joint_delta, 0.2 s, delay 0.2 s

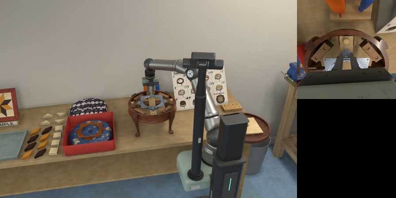R joints -10 38 32 70 -19 78 41, 573 286 213, -1 0 -100, -1 -100 0, 21. Torso joints 408. Base. Camera -1092 526 1224, 84 -11 -53, -16 -99 -5

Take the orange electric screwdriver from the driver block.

R491494494470491510499500 B500500500
